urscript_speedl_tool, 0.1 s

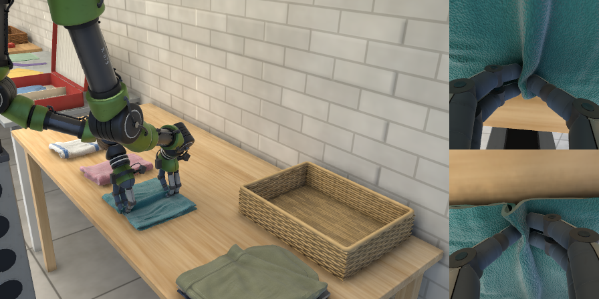R -178 756 1339, 0 100 0, 66 0 -75, 4, tips 0 -11 144, 12 10 146, -12 11 146. L -303 756 1229, 0 100 0, 65 0 -76, 4, tips 0 11 144, 12 -11 145, -12 -9 146. Base. Camera 777, 1 41 91, 100 -2 0

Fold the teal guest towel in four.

speedl(in_tool([0.000, 0.000, -0.029, 0.00, 0.00, 0.00]), a=5) # right
rq_move(255) # right
set_thumb([0.000, 0.000, 0.000]) # right
set_index([0.000, 0.000, 0.000]) # right
set_middle([0.000, 0.000, 0.000]) # right
speedl(in_tool([0.000, 0.000, -0.040, 0.00, 0.00, 0.00]), a=5) # left
rq_move(255) # left
set_thumb([0.000, 0.000, 0.000]) # left
set_index([0.000, 0.000, 0.000]) # left
set_middle([0.000, 0.000, 0.000]) # left
set_base([0.000, 0.000, 0.00])
